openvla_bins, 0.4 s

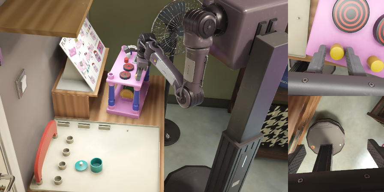R 350 -404 1761, -7 77 63, 85 -29 44, 110. L -30 -102 1685, -22 76 61, -4 -63 77, 35. Base. Camera 1995, 7 -77 -63

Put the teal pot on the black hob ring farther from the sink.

128 128 128 128 128 128 255 128 119 120 128 128 128 174 128 128 128
